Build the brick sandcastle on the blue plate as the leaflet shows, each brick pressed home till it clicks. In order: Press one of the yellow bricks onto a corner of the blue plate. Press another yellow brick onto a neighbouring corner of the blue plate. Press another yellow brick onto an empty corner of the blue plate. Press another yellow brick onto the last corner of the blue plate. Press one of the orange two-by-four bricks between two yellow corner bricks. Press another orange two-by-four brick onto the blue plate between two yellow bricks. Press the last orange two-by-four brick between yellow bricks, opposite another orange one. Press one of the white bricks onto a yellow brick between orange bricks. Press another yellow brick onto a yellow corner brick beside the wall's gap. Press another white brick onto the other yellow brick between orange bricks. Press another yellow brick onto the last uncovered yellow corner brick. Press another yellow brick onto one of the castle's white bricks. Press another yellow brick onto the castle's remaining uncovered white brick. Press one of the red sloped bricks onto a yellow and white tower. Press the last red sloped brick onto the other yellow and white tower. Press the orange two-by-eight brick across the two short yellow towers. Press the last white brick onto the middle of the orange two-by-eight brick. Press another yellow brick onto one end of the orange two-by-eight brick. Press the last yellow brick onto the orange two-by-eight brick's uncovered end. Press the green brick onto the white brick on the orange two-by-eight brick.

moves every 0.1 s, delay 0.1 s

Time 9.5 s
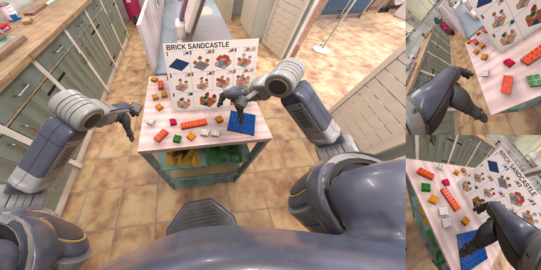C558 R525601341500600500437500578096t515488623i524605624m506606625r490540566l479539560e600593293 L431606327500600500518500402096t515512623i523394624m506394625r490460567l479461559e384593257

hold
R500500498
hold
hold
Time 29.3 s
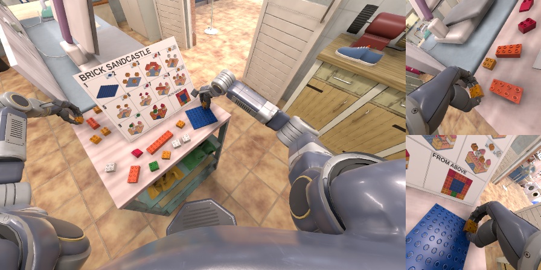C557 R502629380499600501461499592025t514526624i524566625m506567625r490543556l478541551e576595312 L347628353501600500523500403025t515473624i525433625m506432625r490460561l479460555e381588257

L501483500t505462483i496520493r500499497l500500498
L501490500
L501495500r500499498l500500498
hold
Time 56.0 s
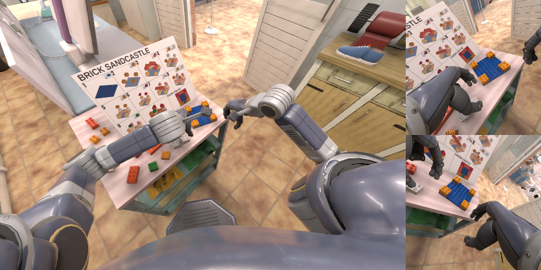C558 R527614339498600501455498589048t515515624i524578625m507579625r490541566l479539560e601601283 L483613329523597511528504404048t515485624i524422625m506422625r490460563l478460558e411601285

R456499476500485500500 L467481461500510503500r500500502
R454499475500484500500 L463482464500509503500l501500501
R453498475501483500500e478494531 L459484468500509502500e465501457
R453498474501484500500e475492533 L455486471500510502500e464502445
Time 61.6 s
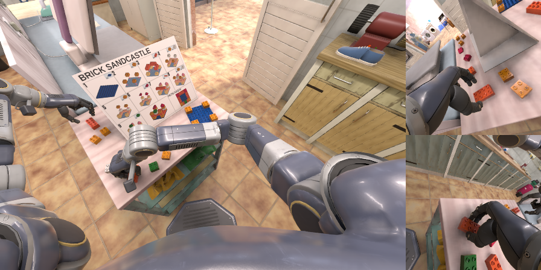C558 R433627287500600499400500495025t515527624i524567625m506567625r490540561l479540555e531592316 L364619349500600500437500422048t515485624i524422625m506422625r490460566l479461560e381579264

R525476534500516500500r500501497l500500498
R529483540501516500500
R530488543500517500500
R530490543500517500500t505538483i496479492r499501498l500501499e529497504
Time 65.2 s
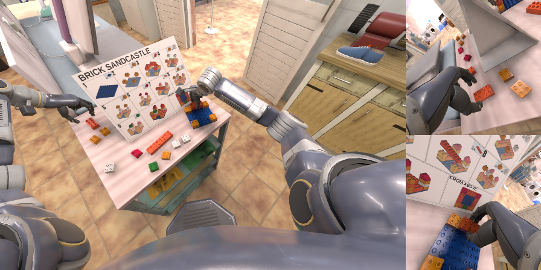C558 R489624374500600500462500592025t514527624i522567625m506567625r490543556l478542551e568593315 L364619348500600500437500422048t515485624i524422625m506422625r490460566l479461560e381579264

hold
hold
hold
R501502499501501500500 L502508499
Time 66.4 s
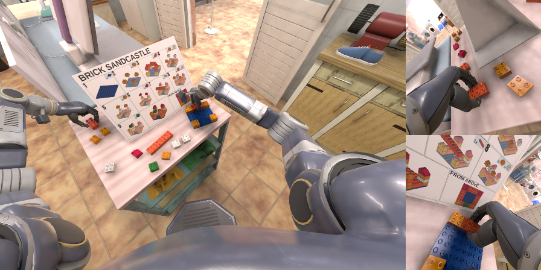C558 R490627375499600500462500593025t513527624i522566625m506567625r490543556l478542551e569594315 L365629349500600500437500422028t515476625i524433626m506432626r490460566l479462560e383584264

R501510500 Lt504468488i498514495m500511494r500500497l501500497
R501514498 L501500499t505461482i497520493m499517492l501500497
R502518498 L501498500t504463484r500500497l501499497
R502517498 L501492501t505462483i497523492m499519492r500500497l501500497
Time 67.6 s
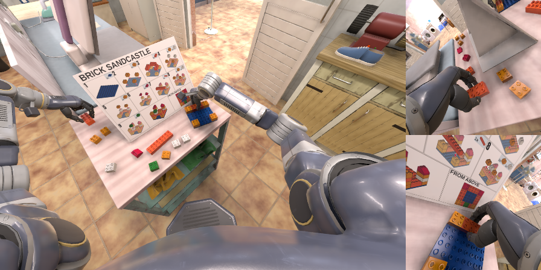C557 R490629376499600501462498593025t513527624i522566625m505567624r490543556l478542551e568595315 L365621349500600500437500422025t515473624i524433625m506432624r490459558l479460552e381581265

hold
Lr499499499l500499499
hold
L502500501
L502500502
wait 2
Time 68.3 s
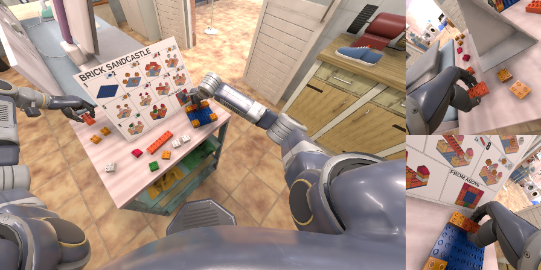C557 R490629376499600501462498593025t513527624i522566625m505567624r490543556l478542551e568595315 L365621349500600500437500422025t515473624i524433625m506432624r490458556l478458551e382581266

L501499501
Le499498499
hold
hold
R502517498 L499497494
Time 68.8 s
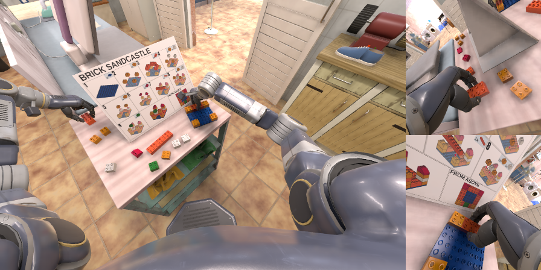C557 R490628376499600501462498593025t513527624i522566625m505567624r490543556l478542551e568595315 L365621350500600500437500422025t515473624i524433625m506432624r490458556l478458551e381581266

R502519498 L498494485
R502520498 L499489472
R502519498t505531489i499484495m500486495 L503485463500500499500e491510463
R502510498499500499500t502511498i500495499m500495499 L512485458e493513457
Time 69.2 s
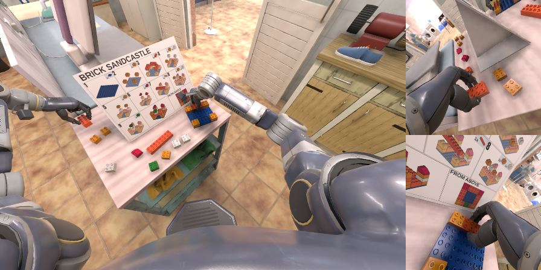C557 R490629377499600501462498593025t513526623i522566625m505567624r490543556l478542551e568595315 L365618343500600500437500423025t515473624i524433625m506432624r490458556l478458551e379583259

R501502499500500500500t500499500i500501500m500501500 L522486457500501500500
R501500499t500498500i499502500m500502500 L531488459
Rt500498500i499503500m500503500 L537488461
Rt500497500i500504500m500504500 L542490465e508516472
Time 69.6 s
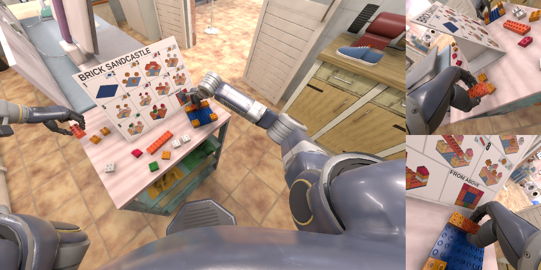C558 R490628376499600501462499593029t513524624i523567625m506568624r490543556l478542551e569595314 L373612324499600501436500423025t515473624i524433625m506432624r490458556l478458551e379590240

R501498499t501492500i501508500m500508500r500500503l500498504 L545492469499501499500e509514477
R501492500t502491500i501506500m500506500r500499503l500499503 L547494473e510515482
R501483500t502495500i501504500r500498507l501498506e501490506 L549495477e511515486
R502468498t501500501m501500501r500499503l501499504e501483509 L551496480e510514491
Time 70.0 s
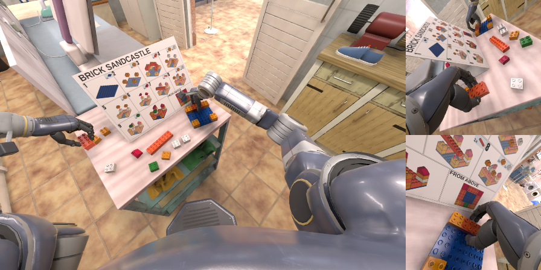C558 R490627376499600501462499593043t514517624i523575625m506576625r490542558l478540553e569594315 L391609311500600501436500423025t515473624i524433625m506432624r490458556l478458551e383597229

R504455496t500499501i500503500m501502501l500500503e502479511 L552497483e510513496
R509450492i500503500r500500502l500500502e504478510 L552498487500501500500e508511501
R514449489t500499500m500502500r500500503e508478507 L553499491e505508507
R520452484r500500502e512481503 L554500496500501499500e503505514
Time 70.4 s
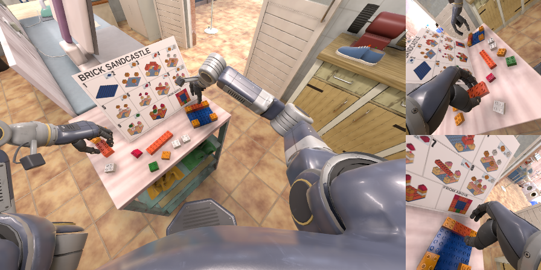C558 R491610374499600501462498593047t515515625i523578625m507578626r490541562l478540557e570586319 L413607304499600500435500424025t515473624i524433625m506432624r490458556l478458551e387603226

R525457479r500500502l501500501e516484500 L553500502
R530462475e521487496 L551500511
R534467473 L547501518500501500500
R537472471r500499501 L536502522
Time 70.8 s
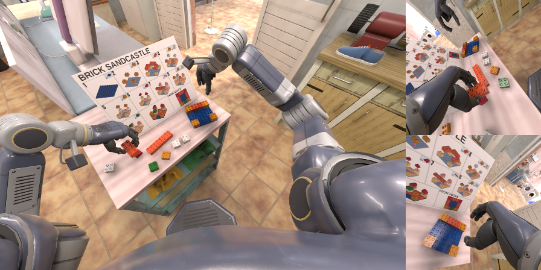C558 R502591366499600502462498593048t515515624i523578625m506578625r490541565l479539559e577579319 L436607306500600500435500424025t515473624i524433625m506432624r490458556l478458551e387604235

R539477469 L525502523
R539480467e530495483 L515501517
R539481467e536485479 L508501511m500518493r500499499
R534484471e539479476
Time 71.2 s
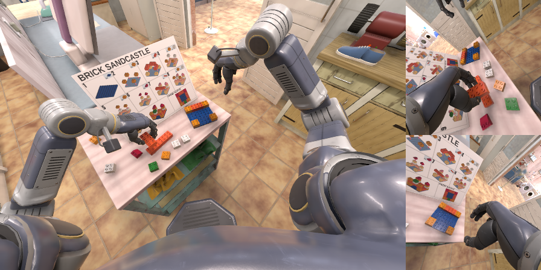C558 R518580353498600502462498593048t515515624i523578625m506579625r490540566l479539559e589577313 L448608315500600500434500425025t515473624i524433625m506432624r490458556l478458551e387601250

R528487477e533476476
R519491484e523482481
R511495490e514488487
R504498495
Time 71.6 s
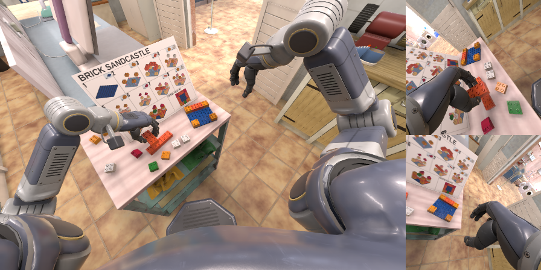C558 R530574343499600502462498593048t515515624i523578625m506579625r490540566l479539559e603568303 L448608316500600500434500425025t515473624i524433625m507432625r490457556l478458551e387601251

R501499498
hold
L500499499
hold
hold
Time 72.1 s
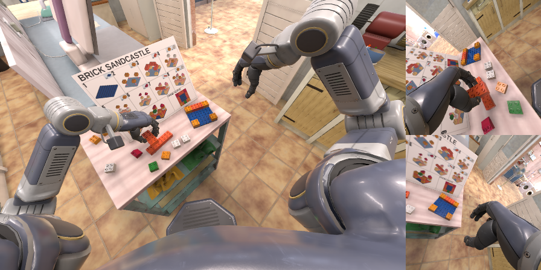C558 R531574342499600501462498593048t515515624i523578625m506579625r490540566l479539559e605567302 L448608316500600500434500425025t515473624i524433625m507432625r490457556l478458551e387601251

hold
R499500499 L499500498
hold
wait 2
B500499501
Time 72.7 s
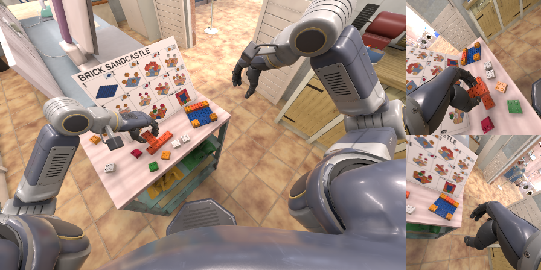C558 R531574342499600501462498593048t515515624i523578625m506579625r490540566l479539559e605567302 L448608316500600500434500425025t515473624i524433625m507432625r490457556l478458551e387601251

B500496504
Lt507462482 B499492509
B499489513
B499485517
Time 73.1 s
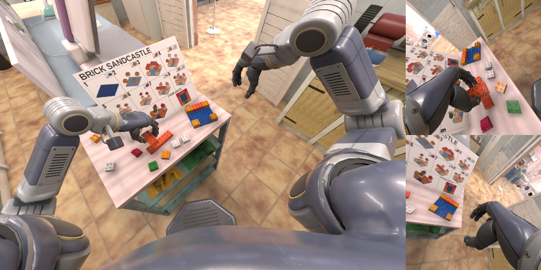C558 R531574342499600501462499593048t515515624i523578625m506579625r490540566l479539559e605567301 L448608316500600500434500425025t516473624i524433625m507432625r490457556l478458551e387601251

B499480522
B498476527
B498473531
B498470535
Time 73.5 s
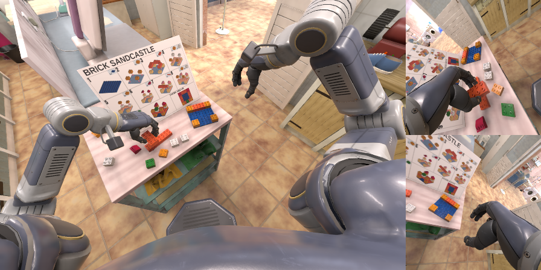C558 R531574342499600501462498593048t515515624i523578625m506579625r490540566l479539559e604567300 L448608316500600500434500425025t517473624i524433625m507432625r490457556l478458551e386601252

B498466539
B498462543
B498459547
Lt504462483 B498456551
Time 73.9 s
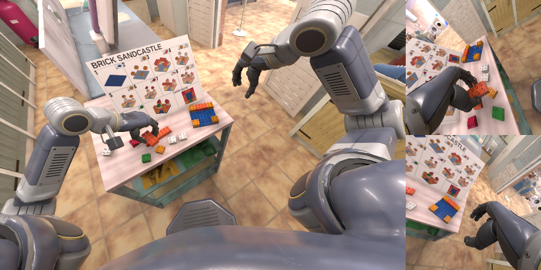C558 R531574342499600501462498593048t515515624i523578625m506579625r490540566l479539559e604567300 L448608316500600500434500425025t517473624i524433625m507432625r490457556l478458551e386601253

B498453554
B498450557
B498447561
B498444564
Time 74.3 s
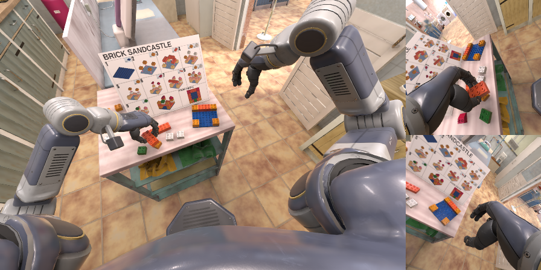C558 R531574342499600501462498593048t515515624i523578625m506579625r490540566l479539559e604567299 L448608316500600500434500425025t516473624i524433625m507432625r490457556l478458551e385601253

B498441567
B498439570
B498437573
B499435575
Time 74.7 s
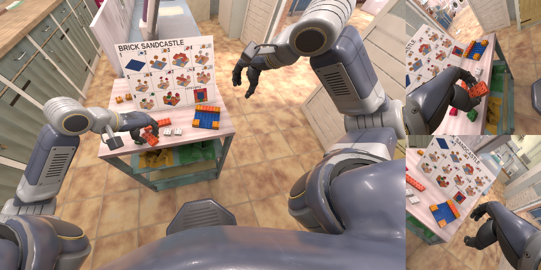C558 R531574343499600501462498593048t515515624i523578625m506579625r490540566l479539559e603567299 L448608316500600500434500425025t516473624i524433625m507432625r490457556l478458551e385601254

B499433576
B498431578
B498429580
B499428582
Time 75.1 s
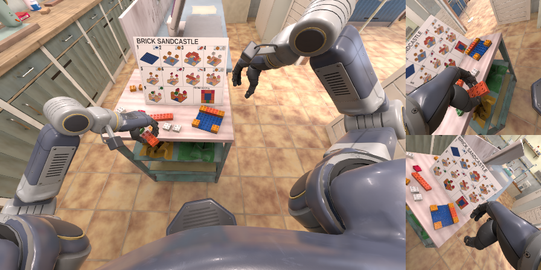C558 R531574343499600501462499593048t515515624i523578625m506579625r490540566l479539559e603567299 L448608316500600500434500425025t516473624i524433625m507432625r490457556l478458551e384601254

B499428583
B499427584
B499426585
B499425586
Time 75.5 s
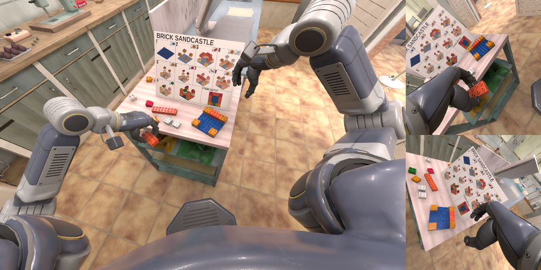C558 R531574343499600501462498593048t515515624i523578625m506579625r490540566l479539559e603567299 L448608316500600500434500425025t516473624i524433625m507432625r490457556l478458551e384601254

B499425586
B499425585
Lt503462483 B499426585
B499426585
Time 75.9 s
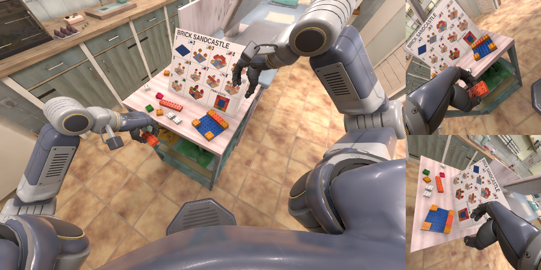C558 R531574343499600501462498593048t515515624i523578625m506579625r490540566l479539559e603567299 L448608316500600500434500425025t516473624i524433625m507432625r490457556l478458551e384601255

B499426585
B498427583
B498428582
B499430581
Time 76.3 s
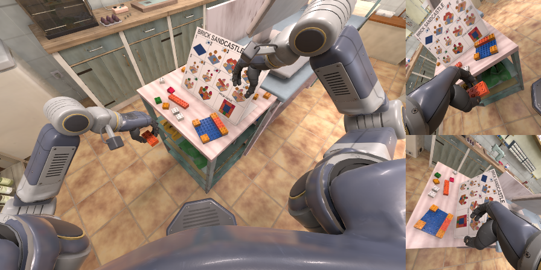C558 R531574343499600501462498593048t515515624i523578625m506579625r490540566l479539559e603567299 L448608316500600500434500425025t515472624i524433625m507432625r490457556l478458551e384601254

B499431579
B499432577
B498434575
B498437573
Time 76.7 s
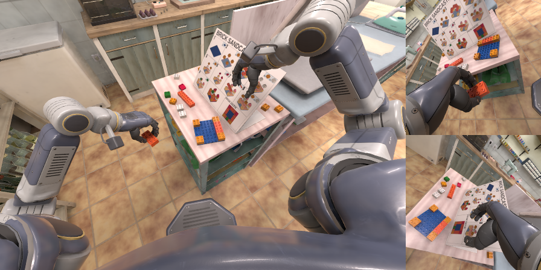C558 R531574343499600501462498593048t515515624i523578625m506579625r490540566l479539559e603567299 L448608316500600500434500425025t515472624i524433625m507432625r490457556l478458551e384601254

B498439571
B498440568
B498443565
B498446562
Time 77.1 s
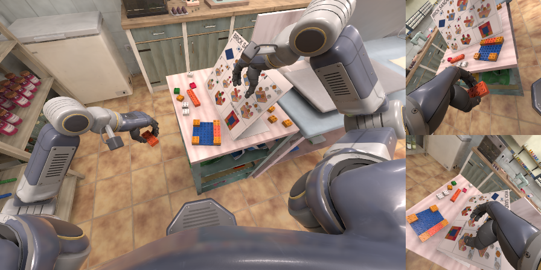C558 R531574343499600501462498593048t515515624i523578625m506579625r490540566l479539559e603567299 L448608316500600500434500425025t515472624i524433625m507432625r490457556l478458551e385601253

B498449559
B498452555
B498455551
B498458548
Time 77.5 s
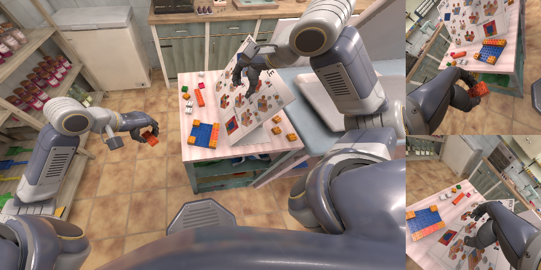C558 R531574342499600501462498593048t515515624i523578625m506579625r490540566l479539559e603567300 L448608316500600500434500425025t515472624i524433625m507432625r490457556l478458551e385601253

B498461545
B498465540
B498469536
B498472532
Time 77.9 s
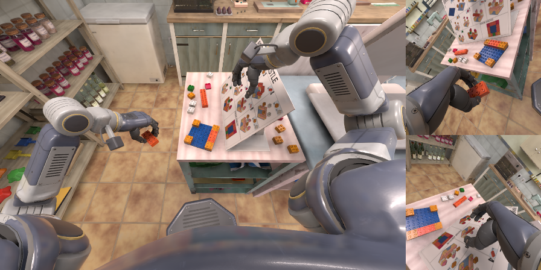C558 R531574342499600501462498593048t515515624i523578625m506579625r490540566l479539559e603567300 L448608316500600500434500425025t515472624i524433625m507432625r490457556l478458551e385601252

B499476528
Lt506462483 B499480523
B499483519
B499487515
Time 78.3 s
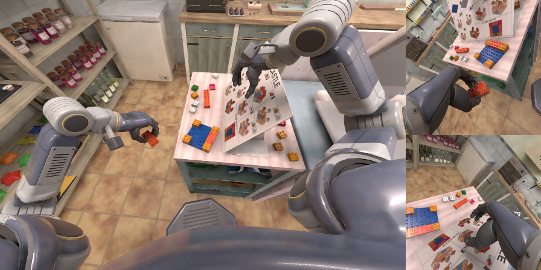C558 R531574342499600501462498593048t515515624i523578625m506579625r490540566l479539559e604567301 L448608316500600500434500425025t516473624i524433625m507432625r490457556l478458551e386601251

B499491510
B499496505
hold
hold
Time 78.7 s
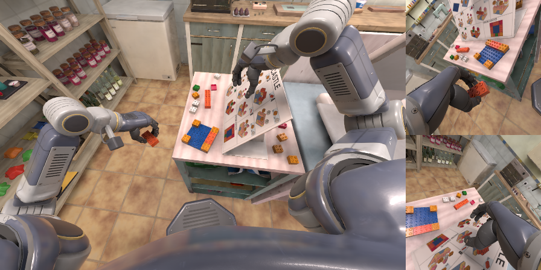C558 R531574342499600501462498593048t515515624i523578625m506579625r490540566l479539559e604567302 L448608316500600500434500425025t516473624i524433625m507432625r490457556l478458551e387601251

hold
hold
hold
L508500500500499500500
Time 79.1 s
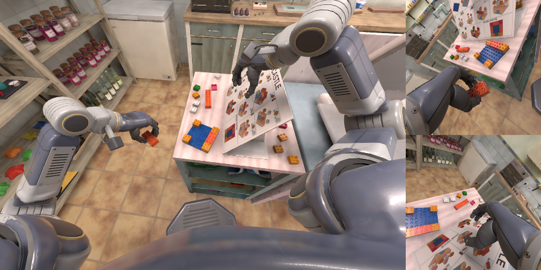C558 R531574342499600501462498593048t515515624i523578625m506579625r490540566l479539559e605567302 L448608316500600500434500425025t516473624i524433625m507432625r490457556l478458551e387601251

L518501501500497500500
L533501503500495500500
L545501505500493500500
L552502506500491500500
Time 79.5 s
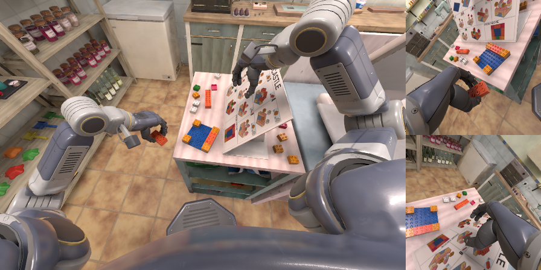C558 R531574342499600501462498593048t515515624i523578625m506579625r490540566l479539559e605567302 L458609318500600500439500421025t516473624i524433625m507432625r490457556l478458551e389601257

L555504506500491500500
L555506506501491500500e532493546
L551510505501491500500e534494540
L539516504501492499500
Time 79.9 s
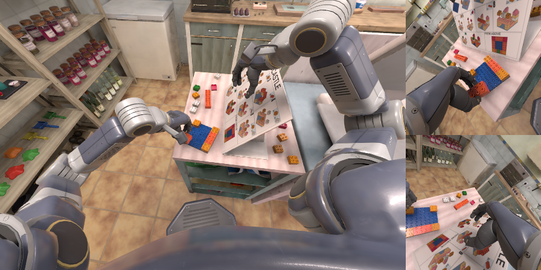C558 R531574342499600501462498593048t515515624i523578625m506579625r490540566l479539559e604567302 L482611321499600500450500414025t516473624i524433625m507432625r490457556l478458551e400598278

L525521502500494499500
L512519500
L503514499
hold
